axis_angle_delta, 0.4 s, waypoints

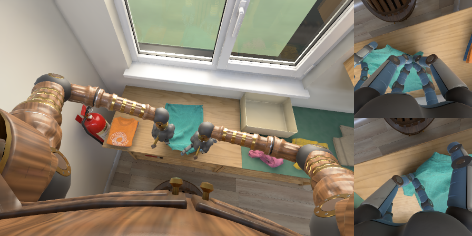R 432 -83 903, 0 0 -100, 87 50 1, 0, tips 0 -9 181, 116 0 177, 0 9 180, -116 0 177. L 438 140 964, 0 0 -100, -50 87 0, 4, tips 0 12 180, 11 -3 179, 1 -11 179, -14 0 179. Base. Camera 101 10 1895, 46 7 -88, 15 -99 0

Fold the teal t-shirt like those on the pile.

right position: -0.4 -1.9 3.9; rotation: -0.46 0.88 -0.07 0.3; thumb: 0.0 3.1 -2.2; index: 0.1 0.0 0.0; middle: 0.0 -4.0 -3.1; ring: -0.1 0.0 0.0
left position: -0.7 0.3 0.0; rotation: -0.04 0.18 -0.98 0.1; gripper: 0.0; thumb: 0.0 -2.8 -1.9; index: -3.7 0.3 -2.8; middle: -0.1 3.8 -3.0; ring: 3.8 0.0 -2.8
base: 0.0 0.0 0.0
